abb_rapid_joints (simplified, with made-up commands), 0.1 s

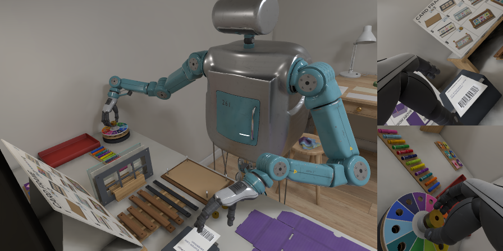R joints 9 53 48 56 64 -88 -69, 321 -694 915, -1 0 -100, 97 26 -1, 39, tips 15 20 125, 24 74 125, 6 74 125. L joints 7 32 -17 125 11 -50 23, 496 198 948, 46 -12 -88, -85 23 -48, 96, tips 15 12 123, 21 -106 124, 4 -106 125. Torso joints 344. Base. Camera 849 511 1496, -60 -66 -46, -71 70 -8
T_ROB_R: MoveAbsJ [9.0,53.4,48.1,55.9,64.4,-88.2,-68.7], v10, fine, tool0;
T_ROB_R: g_MoveTo 39.4;
T_ROB_R: Set_thumb [14.7,19.5,124.5];
T_ROB_R: Set_index [24.2,73.8,125.4];
T_ROB_R: Set_middle [6.3,74.2,125.2];
T_ROB_L: MoveAbsJ [7.4,32.1,-17.3,125.2,11.4,-50.5,22.7], v10, fine, tool0;
T_ROB_L: g_MoveTo 96.0;
T_ROB_L: Set_thumb [15.2,12.0,123.1];
T_ROB_L: Set_index [21.2,-105.7,124.2];
T_ROB_L: Set_middle [4.1,-106.2,125.3];
Set_torso [344.1];
Set_base [0.0,0.0,0.0];

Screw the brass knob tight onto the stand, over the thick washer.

T_ROB_R: MoveAbsJ [15.4,58.3,41.4,44.5,68.0,-91.8,-81.7], v500, fine, tool0;
T_ROB_R: g_MoveTo 39.1;
T_ROB_R: Set_thumb [14.6,19.3,124.6];
T_ROB_R: Set_index [24.2,73.8,125.3];
T_ROB_R: Set_middle [6.3,74.0,125.1];
T_ROB_L: MoveAbsJ [7.3,32.1,-17.2,125.3,11.4,-50.5,22.7], v10, fine, tool0;
Set_base [-0.2,-0.1,0.0];
